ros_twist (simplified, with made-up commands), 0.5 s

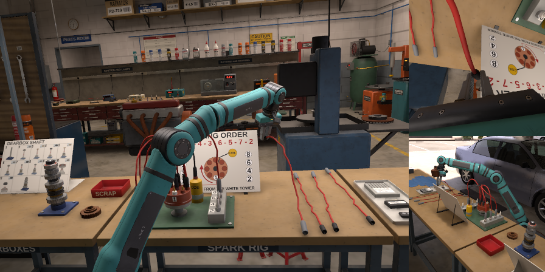R 879 -368 250, 24 26 -93, -71 71 1, 16. Base. Camera -539 -661 598, 90 38 -22, 37 -92 -7

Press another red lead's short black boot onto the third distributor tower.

twist: {linear: {x: -0.202, y: 0.064, z: 0.108}, angular: {x: -0.32, y: 0.24, z: 0.56}}
gripper: {position: 0.000}
cmd_vel: {linear: {x: 0.000, y: 0.000}, angular: {z: 0.000}}
